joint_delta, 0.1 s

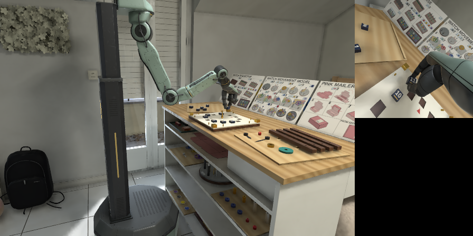R joints 20 18 105 23 -92 -31, 631 -96 81, 0 1 -100, 94 33 0, 10, tips 19 36 149, 21 76 150, 8 54 75, -14 51 67. Torso joints 670. Base. Camera -206 -1314 371, 35 90 -25, 93 -36 0

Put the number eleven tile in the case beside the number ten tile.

R506471529412543619490t501513497i502488497m500500500r500500500 B500500500
